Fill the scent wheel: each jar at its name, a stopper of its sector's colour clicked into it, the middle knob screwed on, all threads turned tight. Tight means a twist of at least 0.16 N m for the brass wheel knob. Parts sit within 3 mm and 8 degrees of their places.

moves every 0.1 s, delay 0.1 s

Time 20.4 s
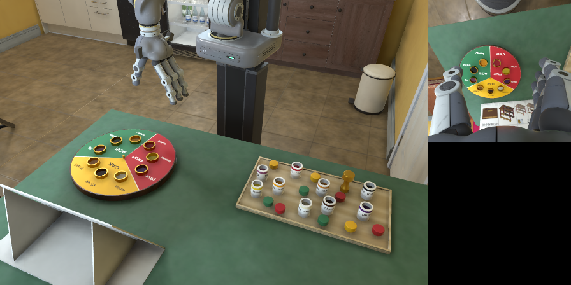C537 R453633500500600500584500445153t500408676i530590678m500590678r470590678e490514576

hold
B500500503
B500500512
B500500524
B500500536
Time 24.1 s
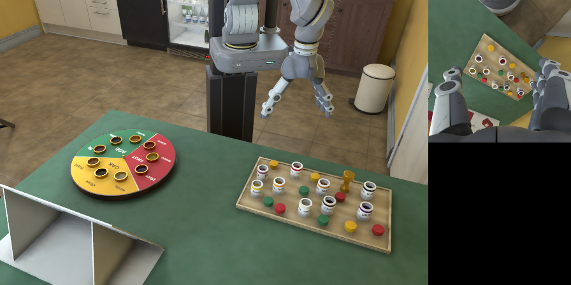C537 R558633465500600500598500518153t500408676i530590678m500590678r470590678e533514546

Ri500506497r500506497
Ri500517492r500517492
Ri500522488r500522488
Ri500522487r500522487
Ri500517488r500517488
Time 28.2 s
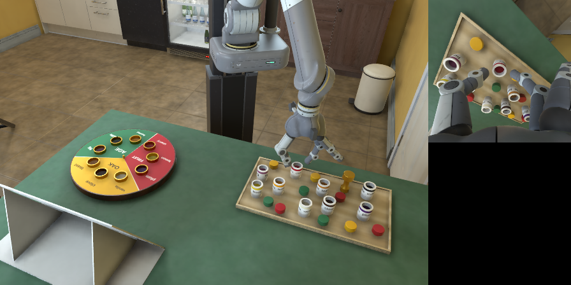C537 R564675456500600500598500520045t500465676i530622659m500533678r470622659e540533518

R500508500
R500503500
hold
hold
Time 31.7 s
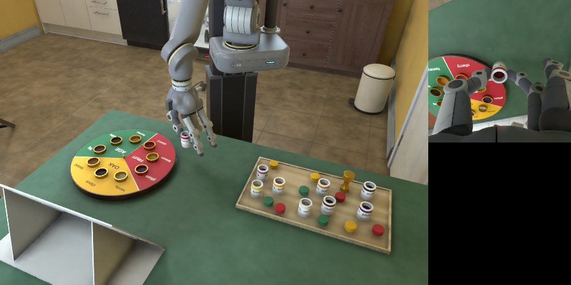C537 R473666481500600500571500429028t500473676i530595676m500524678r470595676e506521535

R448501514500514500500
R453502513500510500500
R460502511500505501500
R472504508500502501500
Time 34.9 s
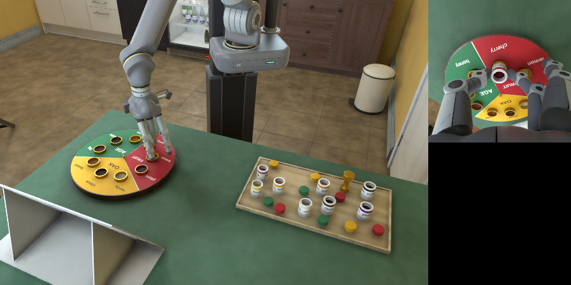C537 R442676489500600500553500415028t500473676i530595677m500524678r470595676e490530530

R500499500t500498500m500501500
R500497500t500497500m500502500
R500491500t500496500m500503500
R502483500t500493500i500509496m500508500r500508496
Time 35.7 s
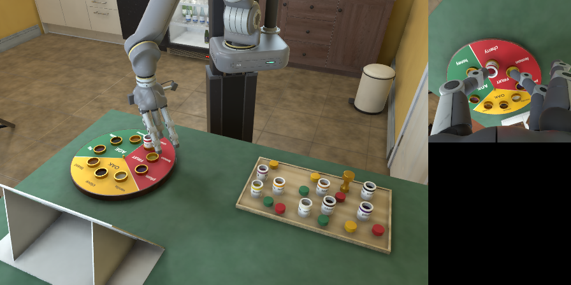C537 R450665485500600499553500415045t500465676i530611668m500533678r470613666e496525534

R547496476i500511491r500509493
R547498476i500509493
R547499476r500502498
R547500476r500501499e523501491
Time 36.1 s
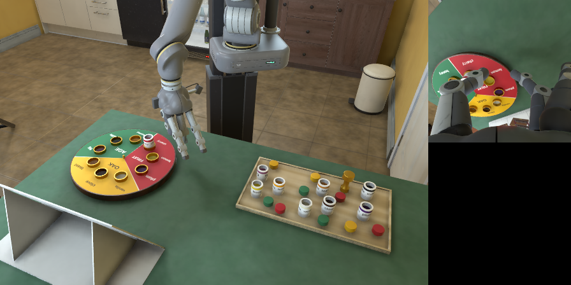C537 R471663474499600500553500415046t500465676i530624658m500534678r470624658e507523532

R547500476e523502490
R547500476r500503497e521503491
R547500476e520504492
R547500476e520505491
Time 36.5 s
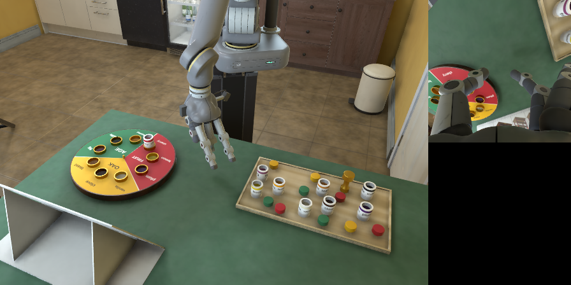C537 R491663464499600500553500415046t500465676i530625657m500534678r470623659e517523528

R547500476e520506491
R547500476e520507490
R547500476e520508490
R547500476e520509490
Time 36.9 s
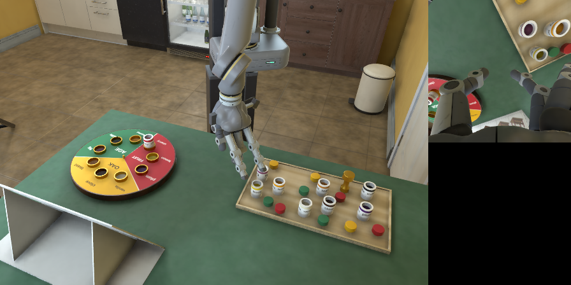C537 R512663453499600500553500415046t500465676i530625657m500534678r470622659e526526524

R547500476e520510490
R546500476e521511489
R546500476e521512489
R547500476e521514489
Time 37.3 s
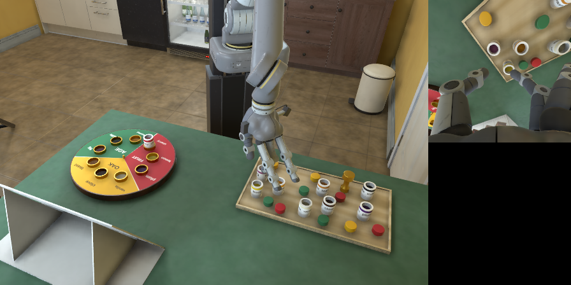C537 R533663443499600500553501415046t500465676i530624657m500534678r470622659e535531519

R547500476e521516489
R547500476
R547500476
R547501476
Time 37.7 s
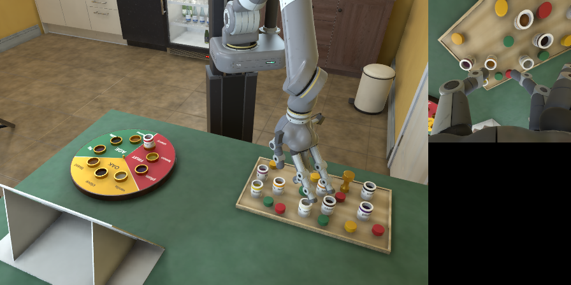C537 R554663432499600500553501415046t500465676i530624657m500534678r470622659e545538514

R546503477
R543506478
R537509481
R528512486
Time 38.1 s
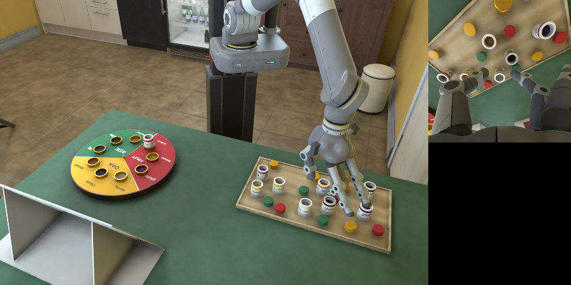C537 R574665422499600501553501415046t500465676i530624657m500534678r470622659e554549508

R516513492499500499500
R505512497
R500507499
R499503500
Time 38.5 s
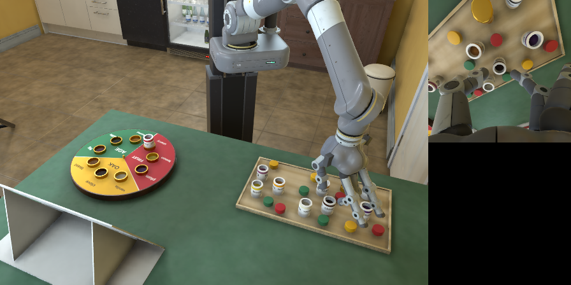C537 R580671419500600500553500415046t500465676i530624657m500534678r470622659e558557505

hold
hold
hold
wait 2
R500504500
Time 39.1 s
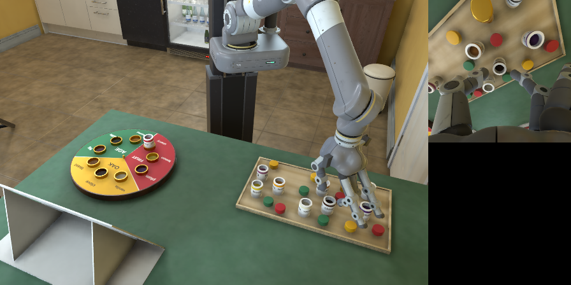C537 R580671419500600500553500415046t500465676i530624657m500534678r470622659e558557504

R500509499
R499515499
R499517499
R500515500
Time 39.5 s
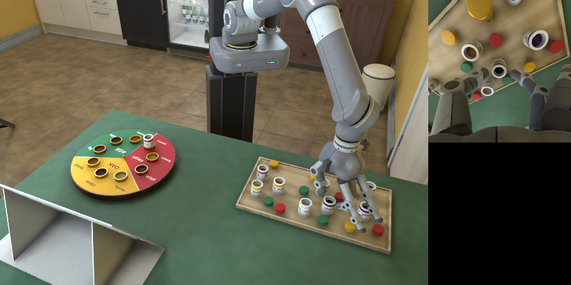C537 R580676419500600500553500415046t500465676i530624657m500534678r470622659e558559503

R500509500
R500504501
hold
R500500500
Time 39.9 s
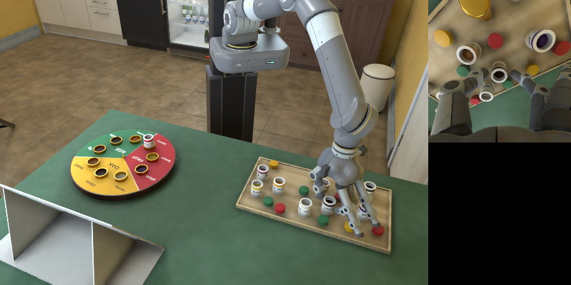C537 R580679419500600500553500415046t500465676i530624657m500534678r470622659e558561502

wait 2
Rt500504500m500495500r500502498
Rt500512500m500487500
Rt500512500
Rt500512500m500488500
Rt500502499m500495498
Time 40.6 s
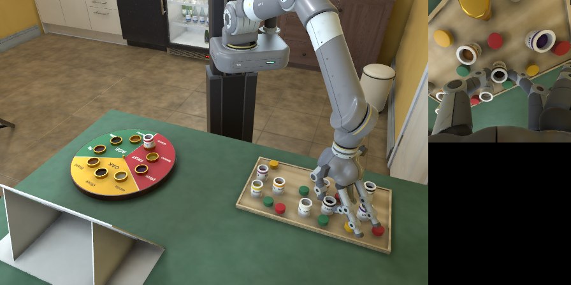C537 R580679419500600500553500415030t500472676i530624657m500525679r470621660e558561502

Rt500506497i500497503m500486494r500499500
Rt500512494i500493506m500477489r500496504
Rt500514494i500491508m500477490r500493505
R500498500t500517494i500492506m500477491r500493505
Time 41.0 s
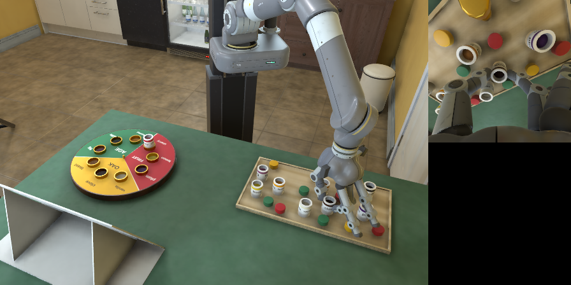C537 R580679419500600500553500415028t500472676i530622660m500523678r470618663e558561502

R500491500i500491506r500492506
R498482500i500494504r500492505
R492472502i500498501r500493504
R484466503
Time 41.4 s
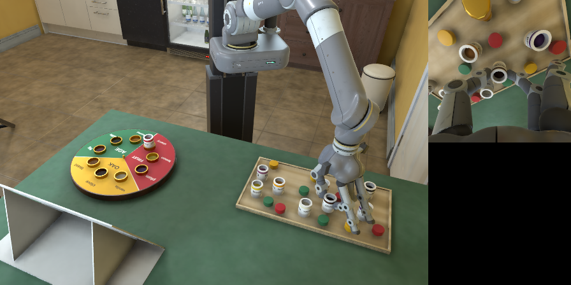C537 R579676419500600500553500415027t500473676i530606671m500523677r470609670e558559503

R469473507r500495503
R455485510r500494503
R448494510
R448497510
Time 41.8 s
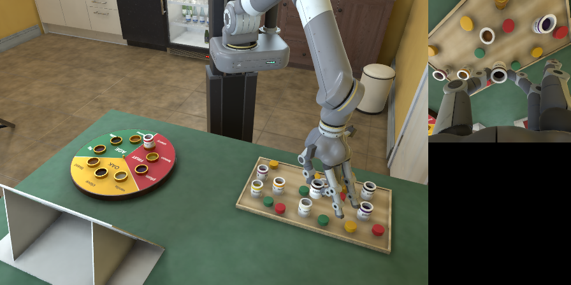C537 R567665421500600499553499415027t500473675i530603674m500523677r470602673e551548507

R449498511i500505497r500496502
R449499511e481489505
R449500511e481491504
R449500511
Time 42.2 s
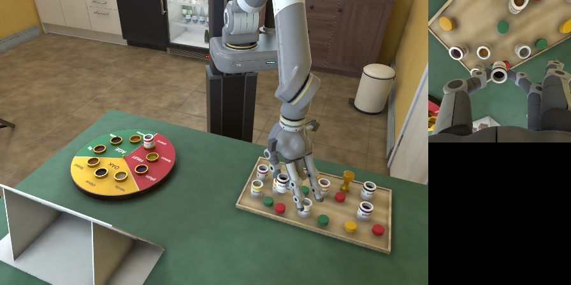C537 R544664426500600499553499415027t500473675i530605672m500523677r470597676e541542510

R448499511
R448499511
R449500510
R449500511
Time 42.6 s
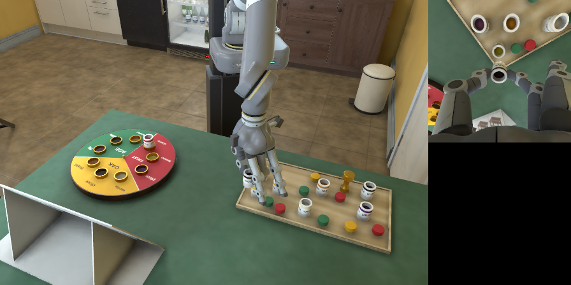C537 R521664431500600499553499415027t500473675i530607671m500523677r470596676e530538512

R449500511
R449500511
R449500510
R449499510
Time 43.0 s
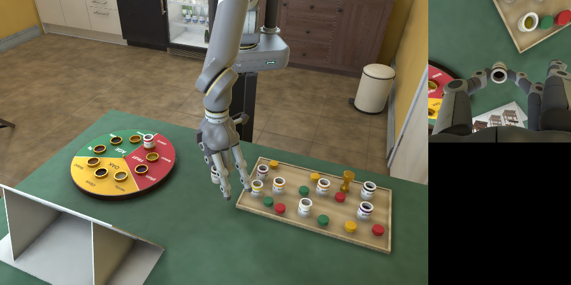C537 R498664435500600500553499415027t500473675i530607671m500523677r470596676e520537513

R448499511
R448500511
R449500511
R449500511
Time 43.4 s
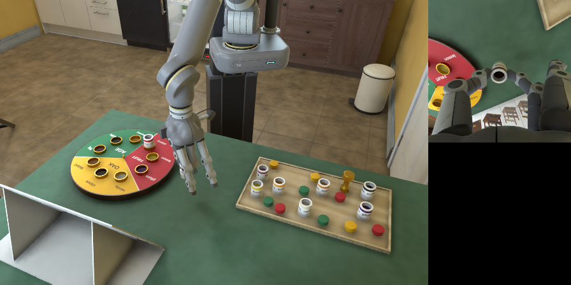C537 R475664440500600500553499415027t500473675i530607671m500523677r470596676e508538514

R449500511
R449500511
R449499510
R448500511
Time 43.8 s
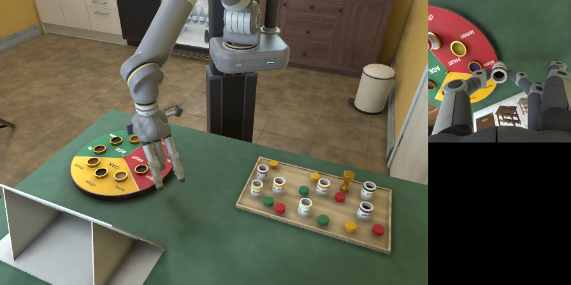C537 R452664445500600500553500415027t500473675i530607671m500523677r470596676e497541515

R448500511e477513499
R449500511
R451501510
R452503510
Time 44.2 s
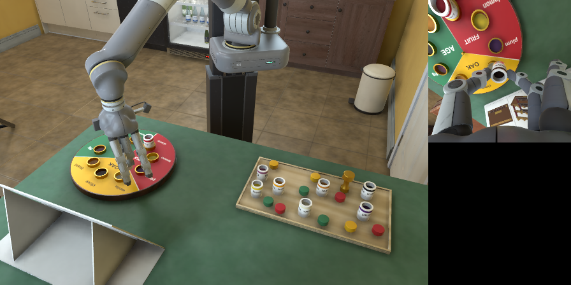C537 R430664449501600500553500415027t500473675i530607671m500523677r470596676e486547515

R458505509
R468508507
R481510504
R492511501
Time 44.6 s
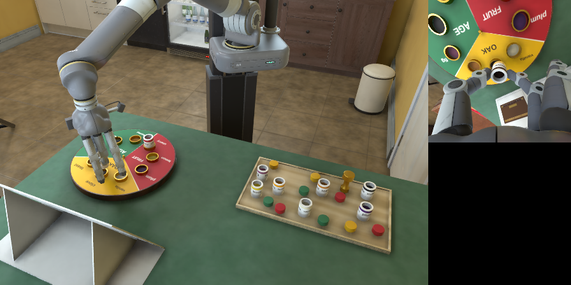C537 R411666453501600500553499415027t500473675i530607671m500523677r470596676e475555515

R498507500
R500501500
hold
hold
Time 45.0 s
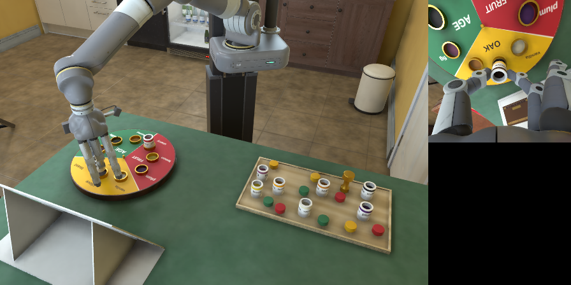C537 R409670454500600500553500415027t500473675i530607671m500523677r470596676e473557515

hold
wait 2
R500501500
R500502500
R500504500m500478492r500499500
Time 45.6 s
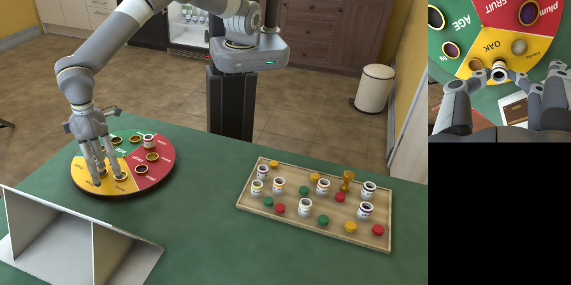C537 R409670454500600500553500415027t500473675i530607671m500523677r470596676e474557515

R500504500
R501505500
R501505500
R500505500
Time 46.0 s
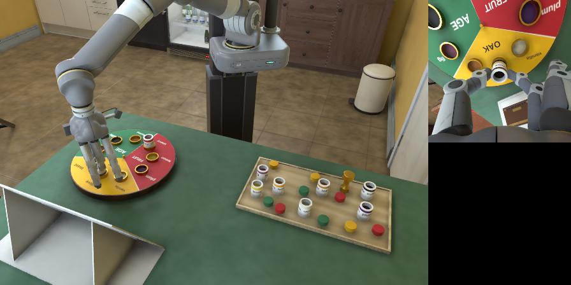C537 R409672454500600500553500415027t500473675i530607671m500523678r470595676e473558515

R500504500
R500504500
R500504500
R500505500
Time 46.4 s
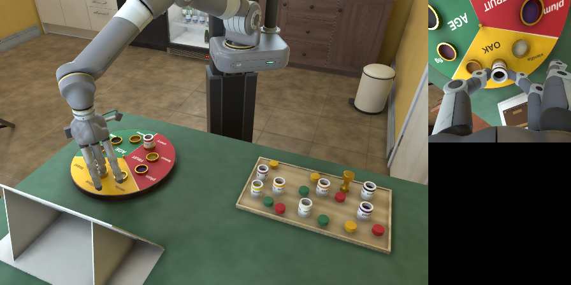C537 R409674454500600500553500415027t500473675i530607671m500523678r470595676e473559514

R500505500
R500503500
hold
hold
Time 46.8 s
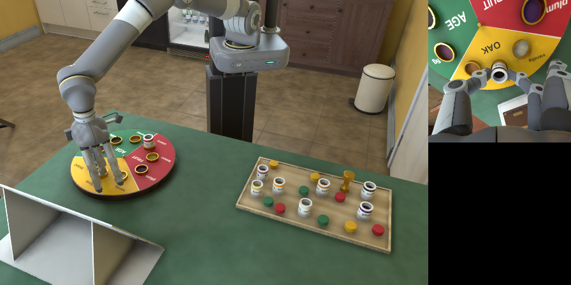C537 R409676453500600500553500415027t500473675i530607671m500523678r470595676e472560514

Rt500512496m500483494
Rt500504499m500494499
R501499500t500499500m500501500
R501496500t500498500m500502500
R500490500t500497500m500503500
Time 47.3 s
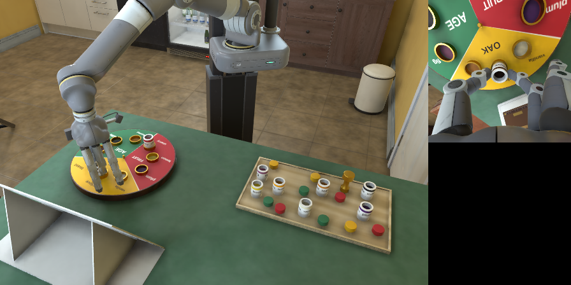C537 R409675453500600500553500415031t500472676i530607671m500526678r470595676e473560514

R502483500t500496500m500503500
R516480496t500493500i500508494m500507500r500515492
R533482492t500495500i500507495r500520489
R545487489i500513490r500520488
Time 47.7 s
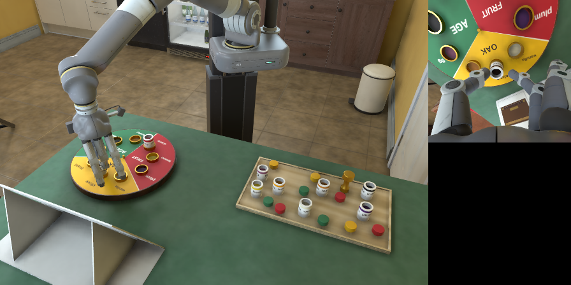C537 R414668452500600499553499415041t500467676i530609669m500531678r470602673e475556515

R550493488r500515489
R551497488i500507494r500510492
R551499487i500505496r500507494
R552500487i500505496
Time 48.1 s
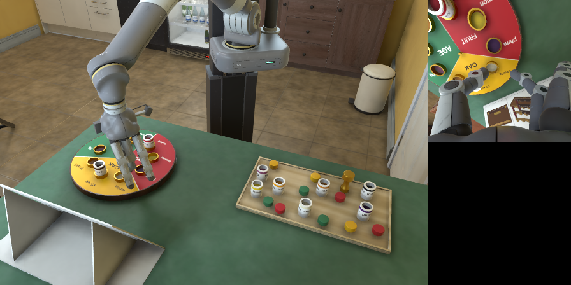C537 R436666447500600499553500415046t500465676i530618663m500533678r470621660e487546514

R552500488i500505496r500502498
R552499488i500505496
R552500488r500501499
R552500487
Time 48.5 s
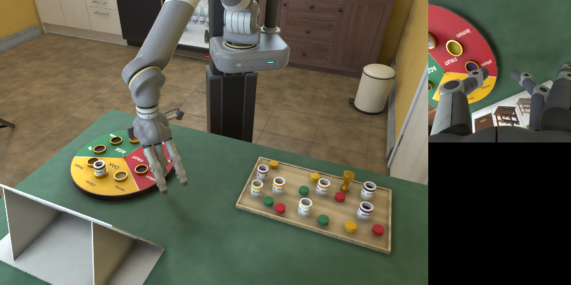C537 R459665442500600499553500415046t500465676i530623658m500533678r470624657e499542513

R551500487
R551500488e528498495
R552500488
R553500487
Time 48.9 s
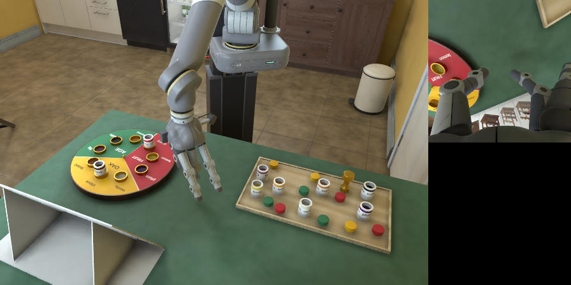C537 R482666436500600500553500415046t500465676i530624657m500533678r470624657e511539511

R551499487
R551500488
R552500488
R552500487
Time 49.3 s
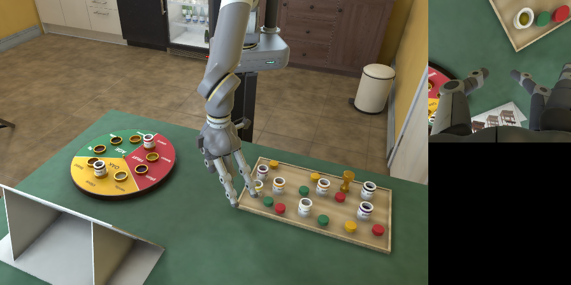C537 R505666431500600500553500415046t500465676i530624657m500533678r470624657e522540510

R551500487
R551500488
R552500488
R552500488
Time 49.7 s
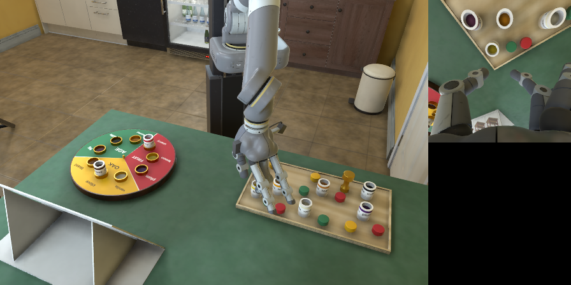C537 R528665425500600500553500415046t500465676i530625657m500533678r470624657e532542508

R552501487
R551502487
R548503488
R541505490
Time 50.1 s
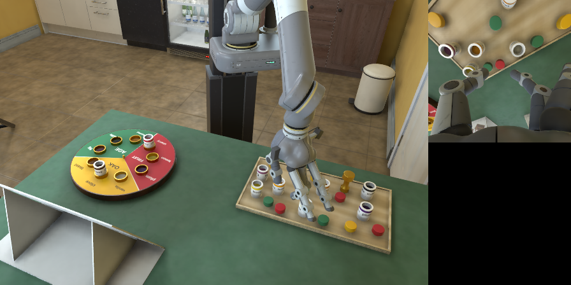C537 R550666420500600500553500415046t500465676i530625657m500533678r470624657e543547506

R533507493
R520510495
R508511498
R501507500
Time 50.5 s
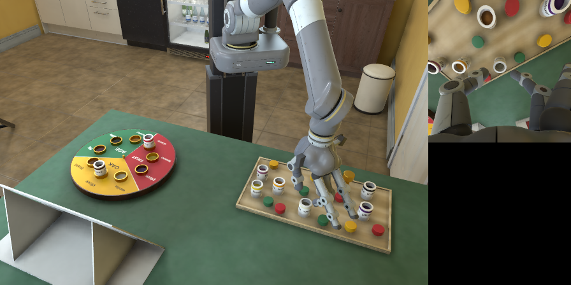C537 R563670417500600500553500415046t500465676i530625657m500533678r470624657e550554503

R499502500
hold
hold
hold
hold
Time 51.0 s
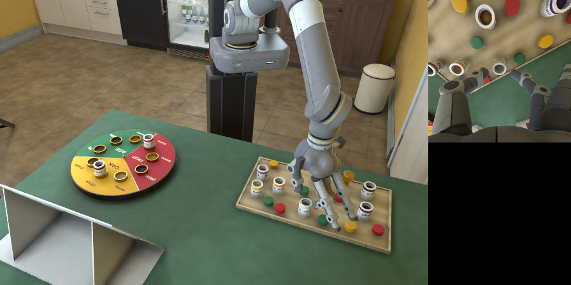C537 R563671417500600500553500415046t500465676i530625657m500533678r470624657e550555503

hold
R500504500
R500509500
R500515500
R500518500
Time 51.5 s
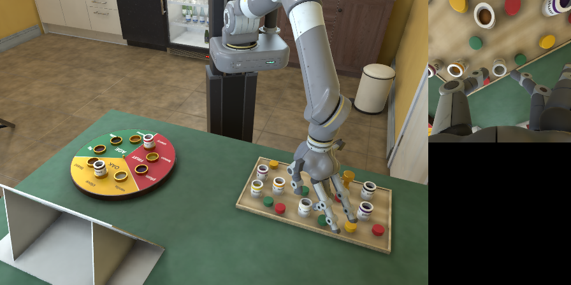C537 R563674417500600500553500415046t500465676i530625657m500533678r470624657e550555502

R500515500
R500509500
R500504500
hold
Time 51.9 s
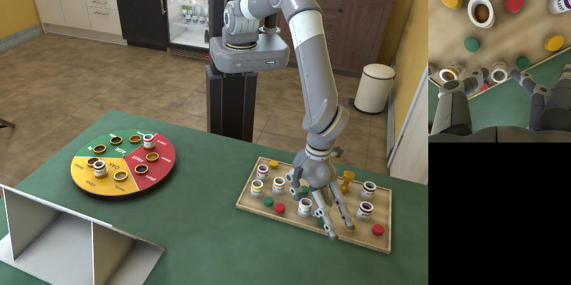C537 R563679417500600500553500415046t500465676i530625657m500533678r470624657e550559501

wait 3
Rt500508500m500491500
Rt500512500m500487500
Rt500512500m500487500
Rt500508500m500497499
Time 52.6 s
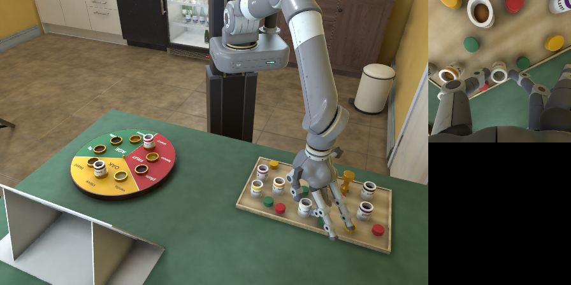C537 R563679417500600500553500415034t500470676i530625657m500527679r470624657e550559500

Rt500504498i500498502m500491496r500498502
Rt500509496i500494505m500481492r500493506
Rt500513494i500493506m500474489
Ri500492506m500477491r500492506
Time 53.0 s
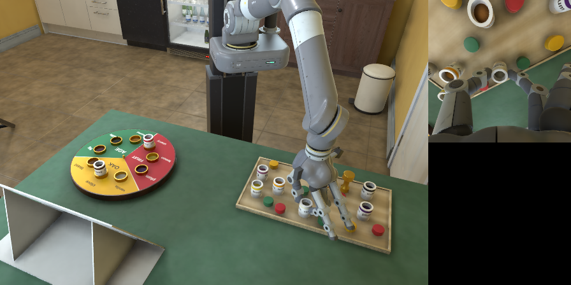C537 R563679417500600500553500415029t500473676i530623659m500525678r470622659e550559500

R499495500t500515495i500492506m500477492r500492506
R499488501i500492506r500492506
R491480503i500492505r500492505
R479474505i500492505r500492505
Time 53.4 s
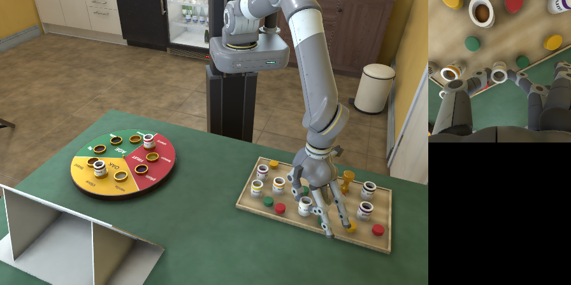C537 R562677417500600500553500415028t500473676i530613667m500524677r470612667e550557501

R466474507i500492505r500492505
R457482511t500515495i500492505r500492505e483480509
R451490512i500493504r500493504
R450495512
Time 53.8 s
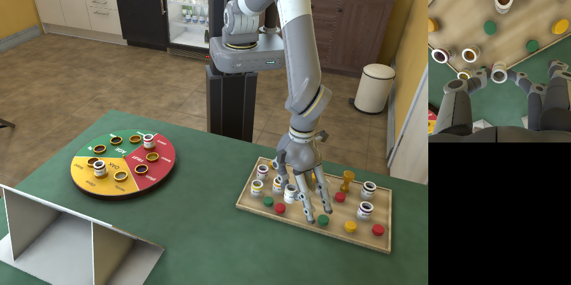C537 R549667420500600499553499415028t500473676i530603673m500524678r470603673e544548505

R449497512
R450499513
R450499512i500499500r500498501
R450500512
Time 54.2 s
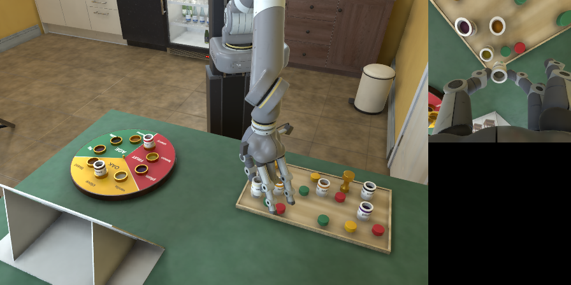C537 R527666425500600499553499415028t500473676i530599675m500524678r470599675e533542508

R449500512501501501500i500498500
R450500513i500497501
R450500513
R449499512
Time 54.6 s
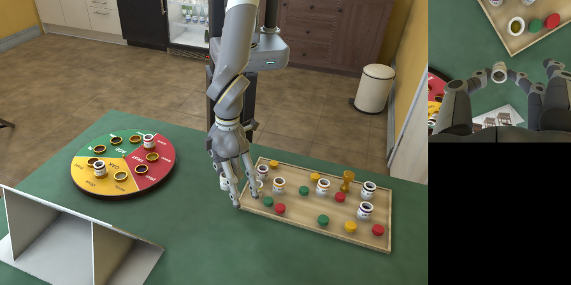C537 R504666431500600500552500415028t500473676i530596675m500524678r470597676e523540510

R449499512
R450500512
R450500513
R450500513
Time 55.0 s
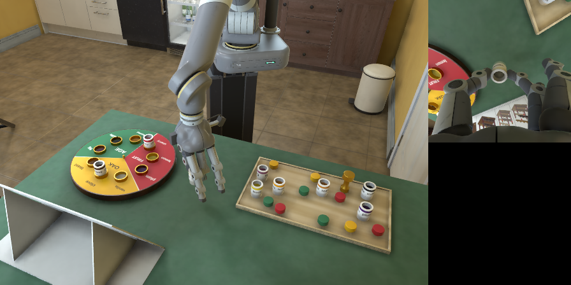C537 R482666436500600500552500415028t500473676i530595676m500524678r470597676e512540511

R450500512
R450500512
R450500512e477507502
R450499512e477508502
